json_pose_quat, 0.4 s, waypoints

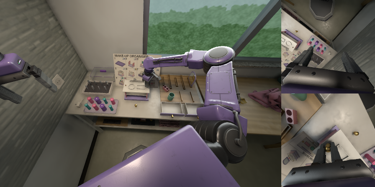R 540 -301 146, 0 0 -100, -51 86 0, 20. L 438 208 469, 0 0 -100, 0 100 0, 94. Base. Head -26 54. Camera 116 -32 725, 52 -25 -81, -43 -90 0
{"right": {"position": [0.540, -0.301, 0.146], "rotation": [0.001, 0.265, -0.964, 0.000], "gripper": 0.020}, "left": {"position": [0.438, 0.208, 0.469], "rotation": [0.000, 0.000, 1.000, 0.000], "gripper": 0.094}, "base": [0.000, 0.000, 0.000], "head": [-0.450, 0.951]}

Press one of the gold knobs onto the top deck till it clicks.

{"right": {"position": [0.540, -0.301, 0.135], "gripper": 0.000}, "left": {"position": [0.437, 0.208, 0.469]}}
